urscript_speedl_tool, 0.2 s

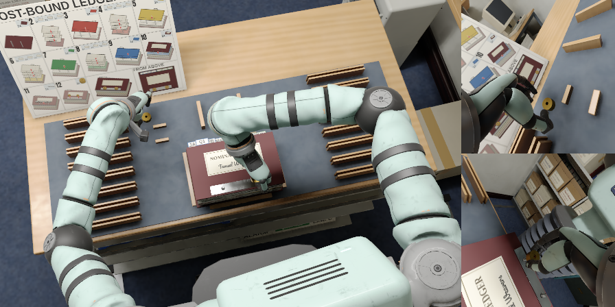R 68 1010 292, 0 100 0, 56 0 -83, 18, tips 13 24 105, 20 54 105, 6 55 105. L -218 1095 487, 0 100 0, -31 0 -95, 24, tips 14 -14 91, 14 -65 92, 5 -37 62. Base. Camera 1132, 1 95 33, 100 -1 0

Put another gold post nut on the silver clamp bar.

speedl(in_tool([0.000, 0.000, 0.000, 0.00, 0.00, 0.00]), a=5) # right
rq_move(245) # right
set_thumb([0.000, 0.000, 0.000]) # right
set_index([0.000, 0.000, 0.000]) # right
set_middle([0.000, 0.000, 0.000]) # right
speedl(in_tool([0.000, 0.000, 0.000, 0.00, 0.00, 0.00]), a=5) # left
rq_move(150) # left
set_thumb([0.000, 0.030, 0.045]) # left
set_index([0.004, -0.050, 0.050]) # left
set_middle([-0.005, -0.015, 0.084]) # left
set_base([0.000, 0.000, 0.00])
